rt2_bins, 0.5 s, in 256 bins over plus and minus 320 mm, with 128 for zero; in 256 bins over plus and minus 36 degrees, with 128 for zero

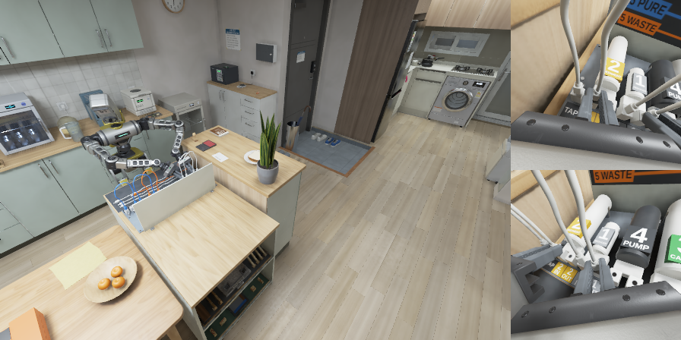R 621 144 60, 68 46 -57, 56 -83 -1, 13. L 622 249 60, 81 13 -57, 16 -99 0, 13. Base. Camera 1972 -505 1151, -53 60 -60, 75 66 0

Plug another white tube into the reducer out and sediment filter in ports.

0 128 128 141 132 119 128 255 128 128 141 129 118 127 255 128 128 128
